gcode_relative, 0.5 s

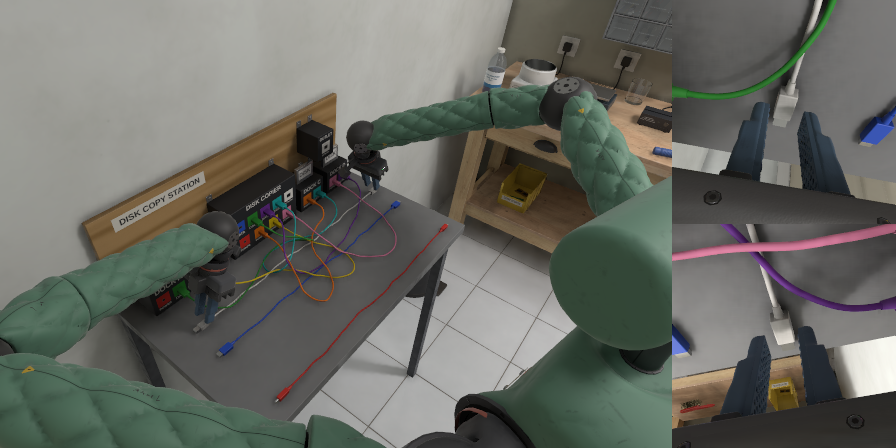R 927 -262 37, 12 -32 -94, 93 36 0, 23. L 691 346 37, -12 32 -94, -93 -36 0, 24. Camera -11 442 875, 64 -40 -65, -50 -86 3

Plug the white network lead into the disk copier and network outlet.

T1 G91 G1 X-0.2 Y0.0 Z-19.5
T2 G91 G1 X-0.3 Y0.2 Z-19.4
